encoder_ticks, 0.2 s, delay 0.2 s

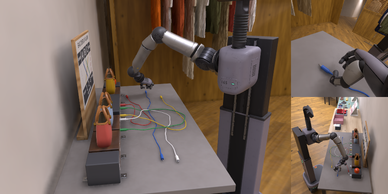R joints 142 48 -55 88 144 62 3, 93 -592 42, -29 -39 -88, -81 59 0, 13, tips 14 22 91, 14 57 91, 5 37 62, -8 34 55. Torso joints 766. Base. Camera 1209 509 562, -66 -66 -35, -70 72 -4
3669,2594,1426,3050,3682,2752,2081,13,14,22,91,14,57,91,5,37,62,-8,34,55,766,0,0,2048

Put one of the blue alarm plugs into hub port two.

3655,2623,1431,3020,3676,2749,2075,13,14,22,91,14,58,91,5,37,62,-8,33,55,766,0,0,2048
